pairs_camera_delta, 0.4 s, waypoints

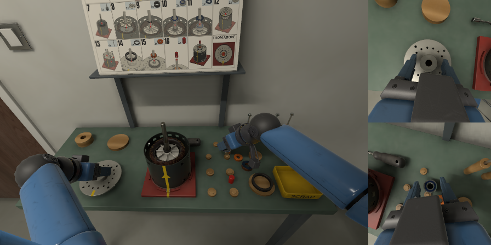R 165 82 655, -20 31 93, 90 -31 30, 52. L -297 166 587, 8 27 96, 100 0 -8, 66. Base. Camera 1314, -5 -77 -64

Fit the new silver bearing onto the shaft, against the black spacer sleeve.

R: position x=+1 y=+7 z=+9 rotation rx=-12.2 ry=+8.2 rz=+6.8 | L: position x=+0 y=+0 z=+0 | base forward=+0 left=+0 turn_left=+0.0
